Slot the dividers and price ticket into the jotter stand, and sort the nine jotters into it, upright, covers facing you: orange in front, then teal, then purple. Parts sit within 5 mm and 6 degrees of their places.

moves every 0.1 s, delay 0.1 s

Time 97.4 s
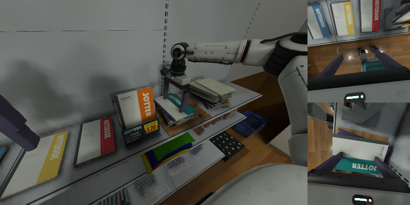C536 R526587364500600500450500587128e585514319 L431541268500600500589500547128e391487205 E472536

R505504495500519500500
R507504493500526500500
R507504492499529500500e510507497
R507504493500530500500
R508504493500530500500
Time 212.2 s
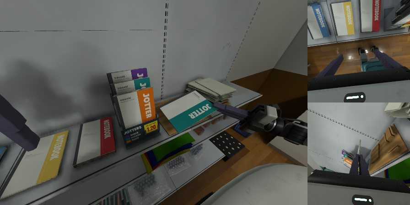C537 R564566339412493547508596528005e630548236 L431541268500600500589500547128e391487205 E472536

R474447498522480493500
R467450500521481494500
R462453501520482494500
R460455501519483494500
R458457501518484494500
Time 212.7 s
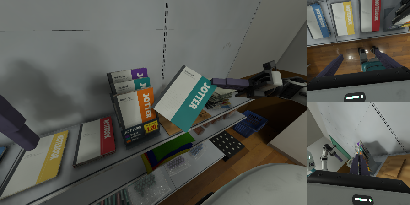C537 R550538338400497507502575566005e631545259 L431541268500600500589500547128e391487205 E472536

R458458502517484495500
R458459503517484495500
R457461504517484495500
R456462505517485495500
R455463506517485495500e455470553
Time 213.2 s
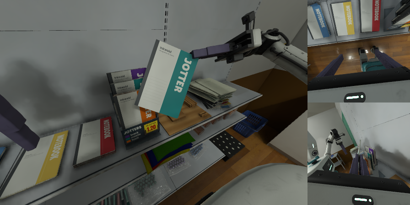C537 R527516339404513477486550585005e620538293 L431541268500600500589500547128e391487205 E472536

R454464507517486494500e447463548
R453466508518486494500
R452470510517486495500
R456474510515488496500e431457520
R462478509513491496500
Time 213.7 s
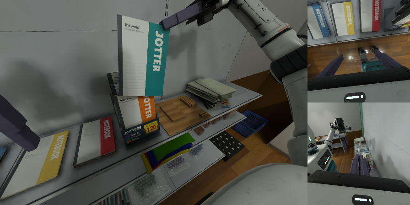C537 R502498344416535458465523591005e588518318 L431541268500600500589500547128e391487205 E472536

R473487509509494497500
R483500511504497499500
R491506511501499500500
hold
hold
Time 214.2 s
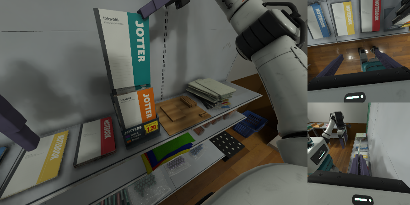C537 R489493349423545455456513589005e562505321 L431541268500600500589500547128e391487205 E472536

hold
hold
R500500501500500501500
R500500500
hold
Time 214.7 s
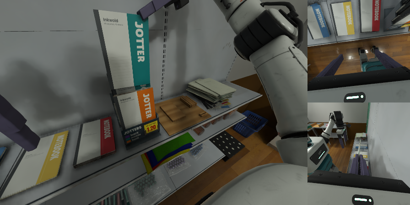C537 R489493349423545455456513589005e562505321 L431541268500600500589500547128e391487205 E472536

hold
R498505504498500499500
R497513508496500499500
R498522505496500499500
R501528500
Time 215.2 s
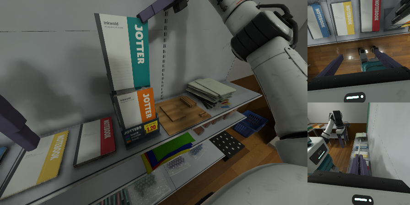C537 R488496350424545454456515588005e560506322 L431541268500600500589500547128e391487205 E472536

R503532497499500500500
R503534496498500500500
R502533496498500499500
R502529496
R502522497
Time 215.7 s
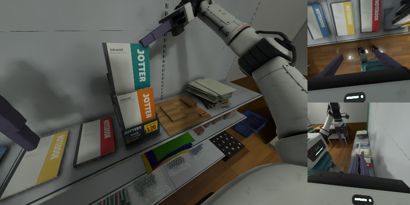C537 R489513349424544452456519588005e574518324 L431541268500600500589500547128e391487205 E472536

R503515498
R504507500
R505502502
R500501500500500498500
R495502497501499497500
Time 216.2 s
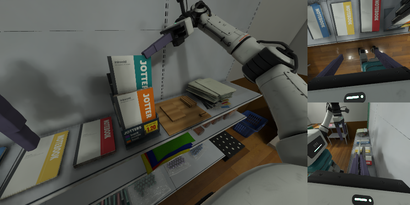C537 R490520349424544452456519588005e579522324 L431541268500600500589500547128e391487205 E472536

R494505495502499496500e497493499
R495508495502499497500
R498514495
R500521495
R502526495
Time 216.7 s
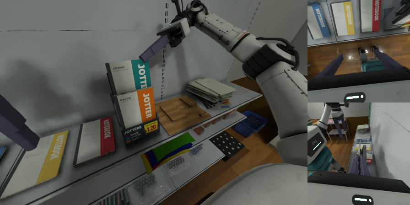C537 R488524346427550453456519588005e578521324 L431541268500600500589500547128e391487205 E472536

R503527494
R502522495
R501514497
R501507499
hold
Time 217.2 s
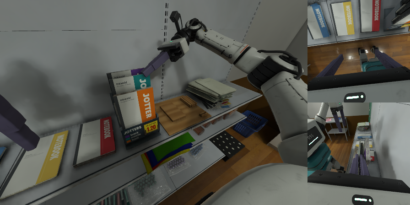C537 R489536344427549453456519588005e585527322 L431541268500600500589500547128e391487205 E472536

hold
R500500500500500499510
R500500500500500499508
hold
hold
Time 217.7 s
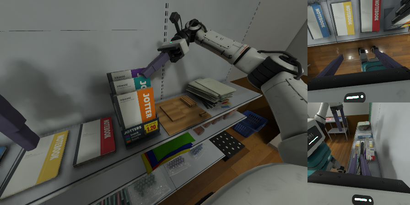C537 R489537344427550453456519588015e585527322 L431541268500600500589500547128e391487205 E472536

R501496501
R504488504
R509482503
R517481499
R528484492
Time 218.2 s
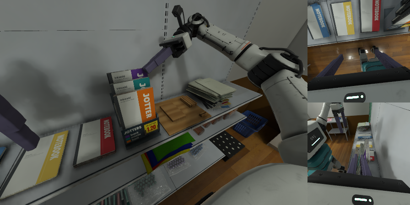C537 R492531345428550452456520588013e584526322 L431541268500600500589500547128e391487205 E472536

R538488484
R543491480e536501479
R545492479e535503478
R544495479499500500540
R543500479499499500540
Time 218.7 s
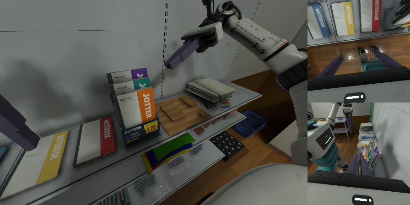C537 R513526336427550453457519588013e599526314 L431541268500600500589500546128e391487205 E472536

R537504482500499500540
R527504487500499500537
R515503492
R505502497
hold
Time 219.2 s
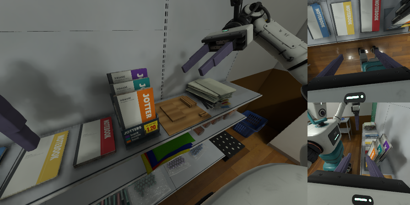C537 R528527328427549453456519588060e611531305 L431541268500600500589500547128e391487205 E472536

R500500500
hold
hold
hold
hold
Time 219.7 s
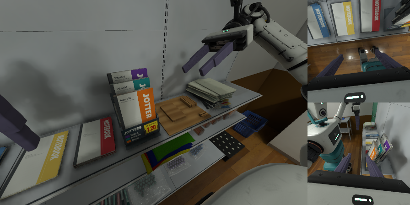C537 R528527328427549452456519588060e611531305 L431541268500600500589500547128e391487205 E472536

hold
hold
hold
hold
hold
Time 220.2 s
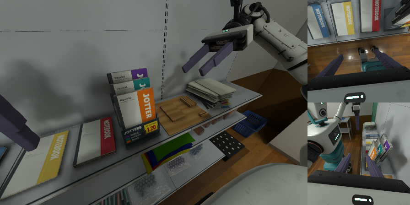C537 R528527328427549452456519588060e611531305 L431541268500600500589500547128e391487205 E472536

done
